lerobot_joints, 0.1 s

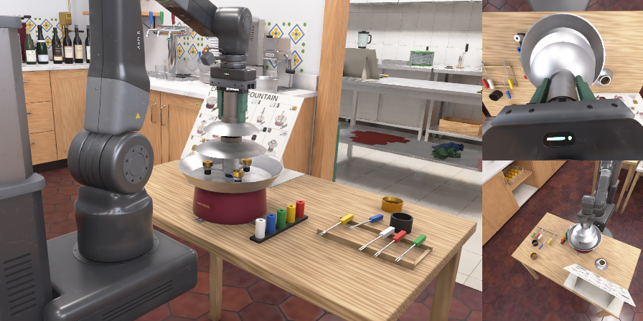R joints -15 12 98 0 70 11, 425 32 1013, 0 0 -100, -8 100 0, 52. Torso joints 399. Base. Camera -366 -697 1219, 72 63 -29, 67 -75 3
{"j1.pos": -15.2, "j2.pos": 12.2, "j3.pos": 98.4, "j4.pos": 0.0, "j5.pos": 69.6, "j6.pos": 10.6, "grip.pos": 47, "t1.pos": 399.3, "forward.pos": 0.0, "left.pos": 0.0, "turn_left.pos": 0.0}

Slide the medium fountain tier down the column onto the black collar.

{"j1.pos": -15.3, "j2.pos": 12.1, "j3.pos": 98.5, "j4.pos": 0.0, "j5.pos": 69.6, "j6.pos": 10.7, "grip.pos": 60, "t1.pos": 399.2, "forward.pos": 0.1, "left.pos": 0.1, "turn_left.pos": 0.0}
